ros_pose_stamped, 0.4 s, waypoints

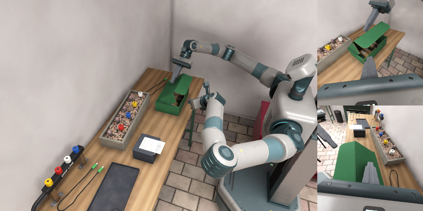R 715 -72 955, 21 73 -65, 96 -28 1, 0. L 565 64 940, 58 -55 -61, -69 -72 -1, 0. Base. Camera 383 1037 1769, 27 -70 -66, -94 -35 -1
right_pose: {position: {x: 0.7148, y: -0.0717, z: 0.9548}, orientation: {x: -0.724, y: -0.547, z: -0.337, w: 0.251}}
right_gripper: {position: 0.0000}
left_pose: {position: {x: 0.5650, y: 0.0643, z: 0.9395}, orientation: {x: 0.830, y: -0.337, z: 0.413, w: 0.162}}
left_gripper: {position: 0.0000}
base: {forward: 0.0000, left: 0.0000, turn_left: 0.000}

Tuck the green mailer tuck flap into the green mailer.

right_pose: {position: {x: 0.7098, y: -0.0713, z: 0.9468}, orientation: {x: -0.724, y: -0.547, z: -0.337, w: 0.252}}
right_gripper: {position: 0.0002}
left_pose: {position: {x: 0.5546, y: 0.0072, z: 0.9420}, orientation: {x: 0.762, y: -0.476, z: 0.374, w: 0.229}}
